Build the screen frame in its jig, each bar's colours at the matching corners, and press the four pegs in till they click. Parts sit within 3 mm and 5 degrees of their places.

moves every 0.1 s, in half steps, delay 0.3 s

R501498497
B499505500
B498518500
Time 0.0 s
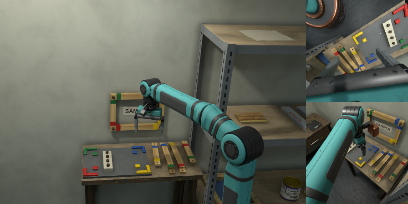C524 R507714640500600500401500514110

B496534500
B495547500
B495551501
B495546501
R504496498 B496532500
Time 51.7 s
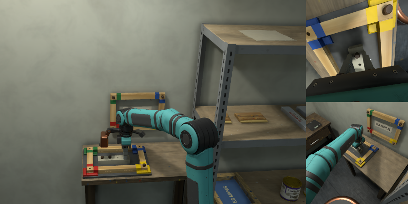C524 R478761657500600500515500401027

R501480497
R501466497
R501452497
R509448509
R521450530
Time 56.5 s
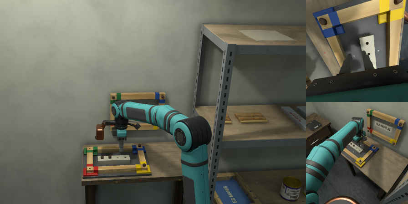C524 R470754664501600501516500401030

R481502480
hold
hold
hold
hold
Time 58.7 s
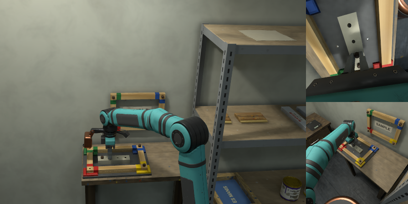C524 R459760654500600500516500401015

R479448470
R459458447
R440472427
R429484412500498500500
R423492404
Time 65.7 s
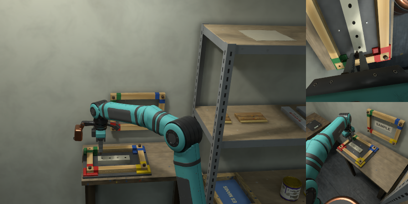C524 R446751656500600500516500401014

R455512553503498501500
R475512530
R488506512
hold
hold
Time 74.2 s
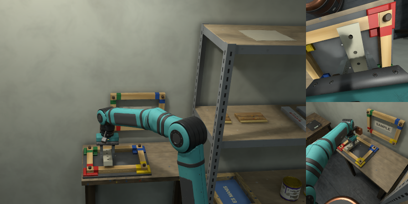C524 R456760651500600495402500483044

hold
hold
R502490499
hold
hold
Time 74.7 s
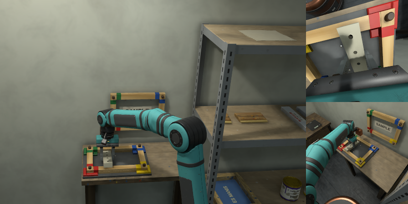C524 R456762651500600495402499483044

hold
R501492497
hold
hold
R501500497500500500522
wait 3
R502492499
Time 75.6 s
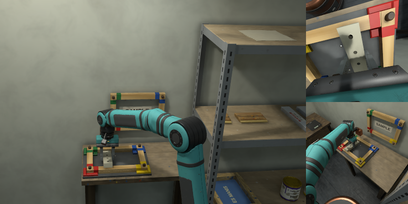C524 R456762651501600495402500483050

R502476499
R504448494
R506416488
R510394471503500501500
R521388448504500500500
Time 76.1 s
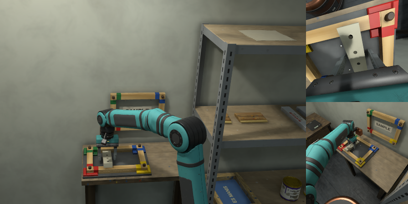C524 R456761651501600495402500483066

R528400429507500501500
R531416423507500501500
R527438431
R519456448504500500500
R512474465
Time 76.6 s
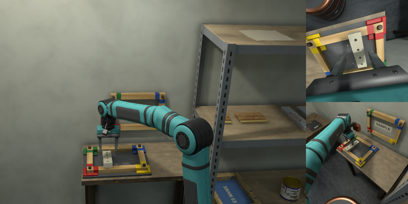C524 R458744645500600497401500483066

hold
hold
R503496496
hold
hold
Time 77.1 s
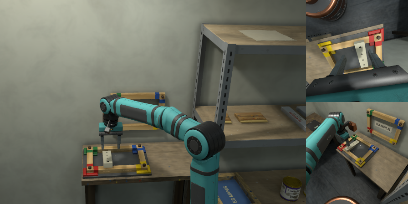C524 R462735635500600500402500483066

hold
hold
hold
hold
hold
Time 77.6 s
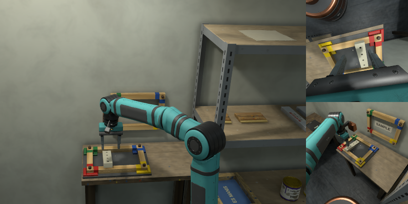C524 R462735635500600500402500483066

hold
hold
hold
hold
hold
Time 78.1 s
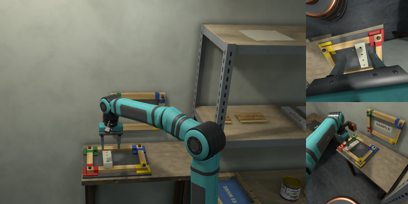C524 R462735635500600500402500483066

done
